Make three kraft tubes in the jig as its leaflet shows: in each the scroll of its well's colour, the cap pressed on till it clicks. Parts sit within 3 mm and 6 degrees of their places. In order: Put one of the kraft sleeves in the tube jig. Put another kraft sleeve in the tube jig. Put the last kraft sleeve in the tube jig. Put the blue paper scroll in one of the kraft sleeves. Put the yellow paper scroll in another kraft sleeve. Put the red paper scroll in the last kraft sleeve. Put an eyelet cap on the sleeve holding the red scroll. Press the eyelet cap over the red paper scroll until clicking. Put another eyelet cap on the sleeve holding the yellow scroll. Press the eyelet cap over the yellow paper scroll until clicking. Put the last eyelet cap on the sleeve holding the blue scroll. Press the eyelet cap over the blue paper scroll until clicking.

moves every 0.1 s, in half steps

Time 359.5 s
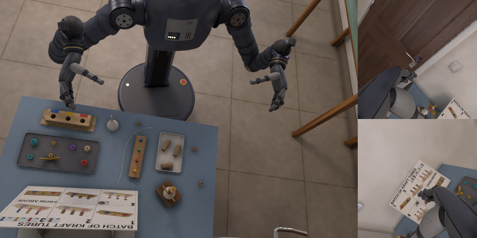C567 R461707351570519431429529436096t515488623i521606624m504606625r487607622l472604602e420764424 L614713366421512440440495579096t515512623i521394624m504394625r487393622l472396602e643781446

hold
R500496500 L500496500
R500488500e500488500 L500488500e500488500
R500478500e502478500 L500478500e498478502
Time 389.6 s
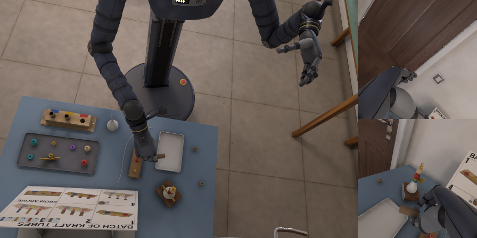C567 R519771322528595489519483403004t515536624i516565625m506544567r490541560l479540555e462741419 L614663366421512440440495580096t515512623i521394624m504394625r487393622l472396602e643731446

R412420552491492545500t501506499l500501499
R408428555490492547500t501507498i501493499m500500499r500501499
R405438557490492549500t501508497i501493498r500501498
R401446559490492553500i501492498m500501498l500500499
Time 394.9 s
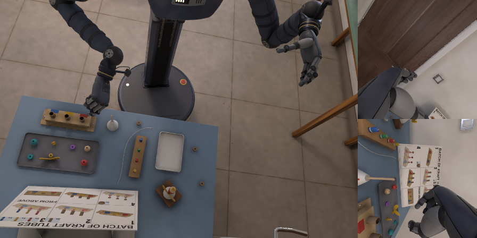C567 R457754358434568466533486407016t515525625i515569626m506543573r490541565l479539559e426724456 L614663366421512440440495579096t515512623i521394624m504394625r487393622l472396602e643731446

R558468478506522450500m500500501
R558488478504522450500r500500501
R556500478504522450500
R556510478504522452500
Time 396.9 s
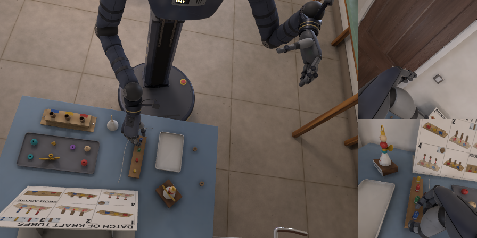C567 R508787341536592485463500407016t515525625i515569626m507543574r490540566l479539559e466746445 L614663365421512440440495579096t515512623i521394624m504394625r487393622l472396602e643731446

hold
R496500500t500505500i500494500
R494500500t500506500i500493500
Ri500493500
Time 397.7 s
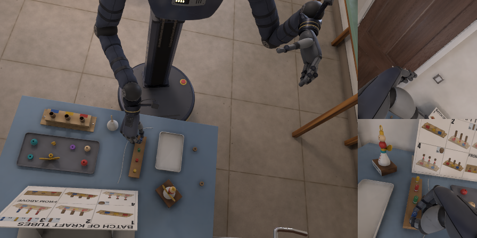C567 R507786341536592485463500407002t515533625i516558627m506543574r490540566l479539559e465746445 L614663366421512440440495579096t515512623i521394624m504394625r487393622l472396602e643731446

Rt500503499i500495498
Rt500508497i501491496m500500497r500500497l500501498
Rl501500497
Rt501511497i502491497m500500497r500500497
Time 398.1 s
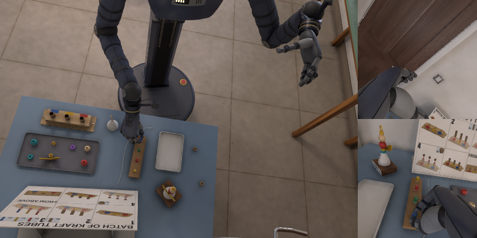C567 R507786341536592485463500407001t515534624i516556626m507543572r490540564l479539558e465746445 L614663366421512440440495579096t515512623i521394624m504394625r487393622l472396602e643731446

R500498500t501509498m500500497r500500497l501500498
R500484500m500500497r500500497l500500498
R498466500
R494446500502502500500i501490497m500500497r500500497l500500498
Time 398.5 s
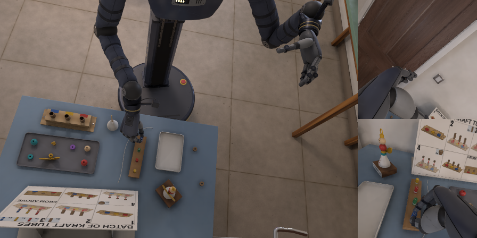C567 R507783341536592485463499407001t515534625i517556626m507543569r490540561l479539555e465746445 L614663366421512440440495580096t515512623i521394624m504394625r487393622l472396602e643731446

R482434501504508502500
R446428496506522504500m500500497r500501498l500501498
R408432493508534507500
R384448493510542507500e485494483
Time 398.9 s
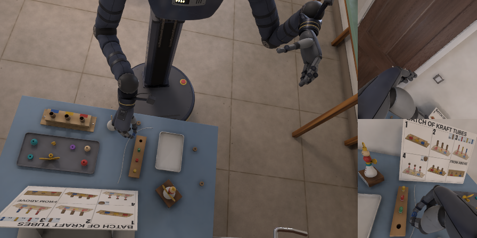C567 R496769341531593483450502414001t515534625i516556626m507543566r490541558l479540553e464746443 L614663366421512440440495580096t515512623i521394624m504394625r487393622l472396602e643731446

R374466497512546507500i501491497m500501499r499501499l500501499e483494483
R369480504511550509500e487496491
R369490514509552509500e488498497
R370496524508552507500e487498507
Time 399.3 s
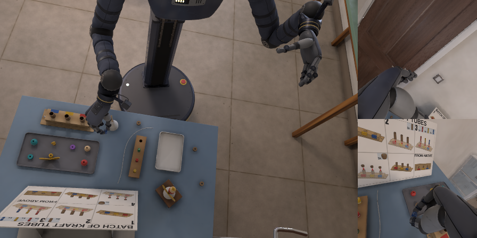C567 R469763342520596481423504437001t515534625i516556626m507544565r490542558l478541552e461745441 L614663365421512440440495579096t515512623i521394624m504394625r487393622l472396602e643731446

R373502537508552507500e489496513
R374508547508552507500e491496519
R378512555506550506500e490498525
R383516563506550506500e492498529
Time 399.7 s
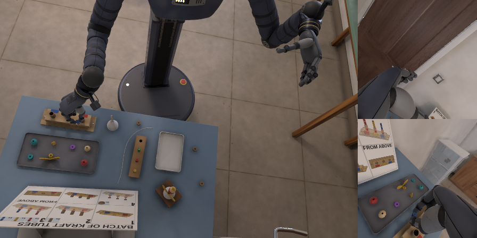C567 R442764351510597480405503469001t515534625i516556626m507544565r490542558l478541552e458744445 L614663366421512440440495580096t515512623i521394624m504394625r487393622l472396602e643731446

R389516564506548506500e492496529
R406516555504538504500
R425516542502528504500
R446514528502518502500
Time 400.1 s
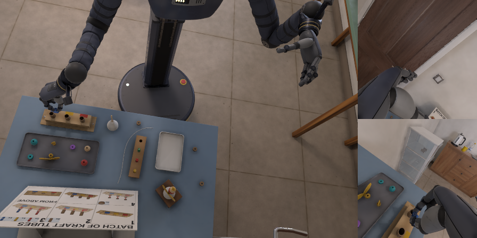C567 R421768363501598480400501497001t515534625i516556626m507544565r490542558l478541552e457743450 L614663366421512440440495580096t515512623i521394624m504394625r487393622l472396602e643731446

R461510517502512502500
R477506508
hold
Rt502510497r500501500
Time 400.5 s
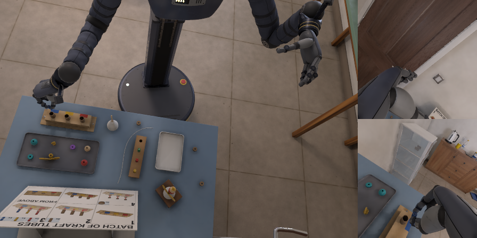C567 R416769365500598481400500503001t515534625i516556626m507544565r490542558l478541552e456743451 L614663366421512440440495580096t515512623i521394624m504394625r487393622l472396602e643731446

hold
R500500498500502500500
R498504498498502496500
R496508498499502492500
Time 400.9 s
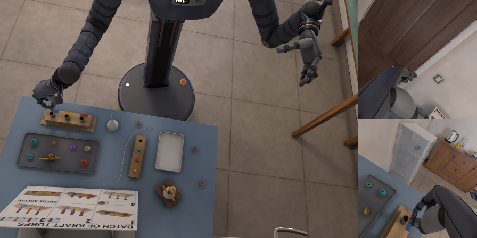C567 R416769365500598481400501503001t516534625i516556626m507544565r490542558l478541552e457743450 L614663366421512440440495579096t515512623i521394624m504394625r487393622l472396602e643731446

R497512490
R499510482
R499510484
R499510492
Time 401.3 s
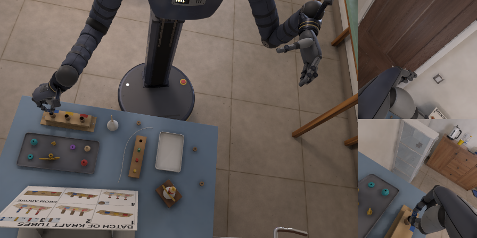C567 R415772362503598481400504504001t516534625i516556626m507544565r490542558l478541552e457743448 L614663366421512440440495579096t515512623i521394624m504394625r487393622l472396602e643731446

R500510496498500500500
R500510500494500500500
R500510504490500501500
R502508506484500501500
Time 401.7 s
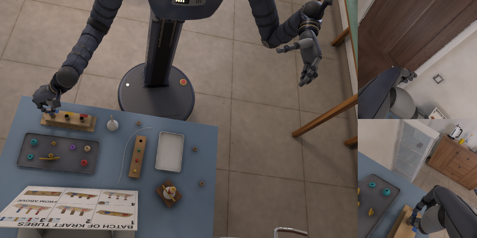C567 R415774362503597477400503504001t516534625i516556626m507544565r490542558l478541552e458744449 L614663366421512440440495579096t515512623i521394624m504394625r487393622l472396602e643731446

R501508508480500500500
R499514512478500500500e512498547
R499518510482500501500e503496542
R500520506488500501500e498494532
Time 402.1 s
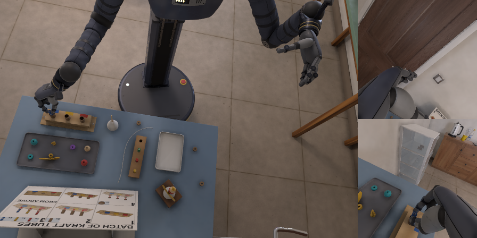C567 R415776363502593463400503503001t516534625i516556626m507544565r490542558l478541552e460743458 L614663366421512440440495580096t515512623i521394624m504394625r487393622l472396602e643731446

R502518502494500500500e499496516
R500516500e499500508
hold
hold
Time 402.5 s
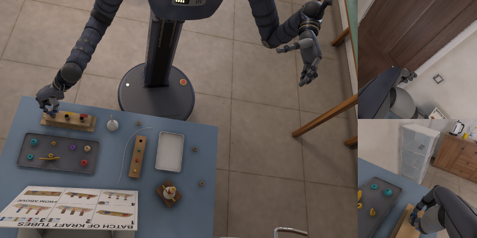C567 R415780363502592461400504503001t516534625i516556626m507544565r490542558l478541552e460743460 L614663365421512440440495579096t515512623i521394624m504394625r487393622l472396602e643731446

hold
Rt500505499i501496499
R500498500t499500500i500499500
Rt500498500i500501500
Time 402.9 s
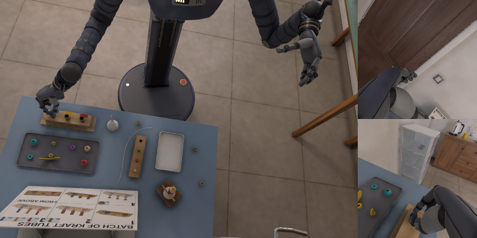C567 R415779363502592461400504503003t515533625i516557626m507544565r490542558l478541552e460743460 L614663366421512440440495579096t515512623i521394624m504394625r487393622l472396602e643731446

R500494500t500497500i499502500
R500482500t501496500i500504500
R504466498t500493499i499510499m500500502r500500502l500500502
R517454489498494500500t500495499
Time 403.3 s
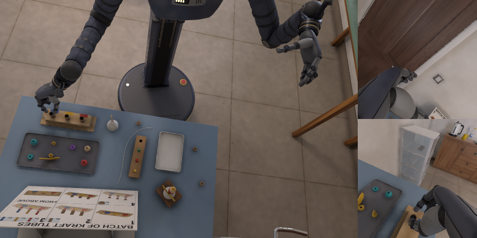C567 R416774363502592461400504503011t515527624i515563626m507544566r490542559l478541553e460743459 L614663366421512440440495579096t515512623i521394624m504394625r487393622l472396602e643731446

R536452479498490500500t499498499m500498505r500497504l500498505
R569458459500482502500i500502500m500498505r500498504l500499503e502504474
R599470441500476502500t500501500m500500503r500500503l500500503e509508463
R611484432498474502500m500500502r500501503l501500502e517510455
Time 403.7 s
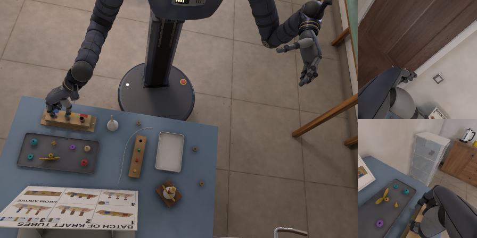C567 R433767353507592461401503489013t515527624i515567626m507543570r490541563l478540557e460744454 L614663366421512440439495579096t515512623i521394624m504394625r487393622l472396602e643731446

R614494430498474500500m500500502r500500502e526510454
R615502432498472500500m500500502r500499503e518506451
R615508432498472500500m499500502l500500501e508504448
R613516432498474500500l500500501e506502444
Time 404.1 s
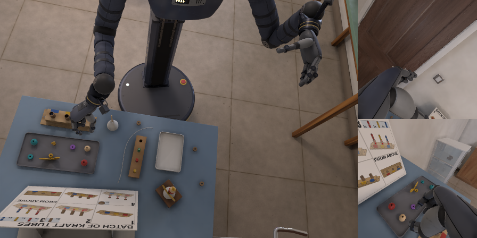C567 R457767338514591462405502469013t515527624i515567626m506543573r490540566l479539559e464746444 L614663366421512440439495579096t515512623i521394624m504394625r487393622l472396602e643731446

R612518430498474500500m500501502e518500443
R612520430498472500500e520498441
R613522432498472500500e513494435
R613528432498474500500e519492433
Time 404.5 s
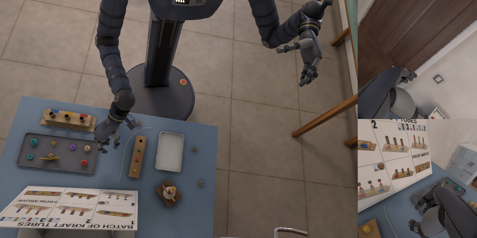C567 R482772323520591464413500451013t515527624i515567626m507544574r490540566l478539559e467745430 L614663366421512440439495579096t515512623i521394624m504394625r487393622l472396602e643731446

R607530434498476500500e513486429
R595532441498478500500e517484435
R576534450498480500500e514484445
R551540464e505486458
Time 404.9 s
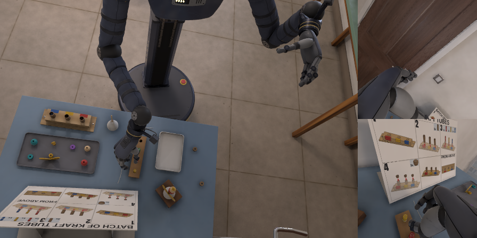C567 R501779311525591467421499438013t515527624i515567626m507544574r490540566l478539559e471742416 L614663365421513440439495579096t515512623i521394624m504394625r487393622l472396602e643731446

R524542478500496498500e504490474
R509538489e507496488
R507526492
R504514496
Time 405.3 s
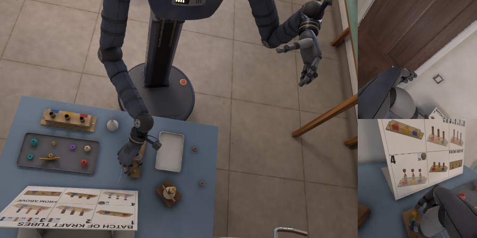C567 R503786308526591467422500438013t515527624i515567626m507544574r490540566l478539559e473741412 L614663366421512440440495579096t515512623i521394624m504394625r487393622l472396602e643731446

hold
hold
R498500500
Rt500503500i500496500
R498502498t500504500i500495500
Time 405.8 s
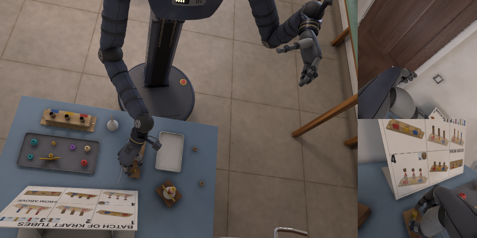C567 R503787308526591467422500438013t515528624i515567626m507544574r490540566l478539559e473741412 L614663366421512440440495579096t515512623i521394624m504394625r487393622l472396602e643731446

R498500498i500495500
R498500498t500503501i500494500
Rt500503500i501494500
Rt500504500i501494500
